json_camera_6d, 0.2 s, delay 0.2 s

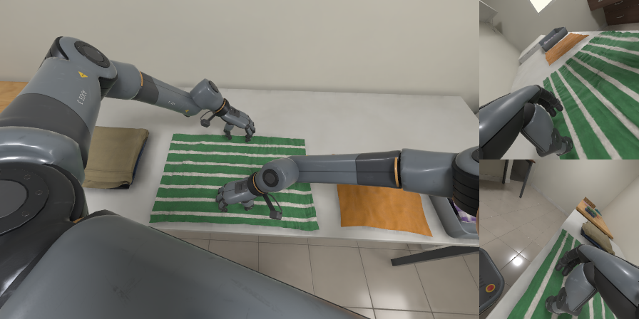R -11 151 661, 0 54 84, -100 -4 3, 51, tips 17 13 124, 27 81 125, 6 81 125, -16 81 121. L -4 -87 811, 0 53 85, -100 -4 2, 51, tips 17 -13 124, 27 -81 124, 6 -81 125, -16 -81 121. Base. Head 21 57. Camera 1488, 0 -54 -84
{"right": {"position": [-0.011, 0.151, 0.661], "rotation": [-0.050, 0.841, -0.539, -0.999, -0.042, 0.027], "gripper": 0.051, "thumb": [0.017, 0.013, 0.124], "index": [0.027, 0.081, 0.125], "middle": [0.006, 0.081, 0.125], "ring": [-0.016, 0.081, 0.121]}, "left": {"position": [-0.004, -0.087, 0.811], "rotation": [-0.044, 0.845, -0.533, -0.999, -0.039, 0.020], "gripper": 0.051, "thumb": [0.017, -0.013, 0.124], "index": [0.027, -0.081, 0.124], "middle": [0.006, -0.081, 0.125], "ring": [-0.016, -0.081, 0.121]}, "base": [0.000, 0.000, 0.000], "head": [0.361, 1.001]}

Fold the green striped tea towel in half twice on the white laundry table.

{"right": {"position": [-0.009, 0.162, 0.677], "rotation": [-0.051, 0.841, -0.539, -0.999, -0.043, 0.027], "gripper": 0.052, "thumb": [0.017, 0.013, 0.124], "index": [0.027, 0.080, 0.125], "middle": [0.006, 0.081, 0.125], "ring": [-0.015, 0.080, 0.121]}, "left": {"position": [-0.003, -0.076, 0.828], "rotation": [-0.052, 0.849, -0.526, -0.999, -0.042, 0.032], "gripper": 0.052, "thumb": [0.017, -0.013, 0.123], "index": [0.027, -0.081, 0.124], "middle": [0.006, -0.080, 0.125], "ring": [-0.015, -0.080, 0.121]}, "base": [0.000, 0.000, 0.000], "head": [0.360, 1.000]}
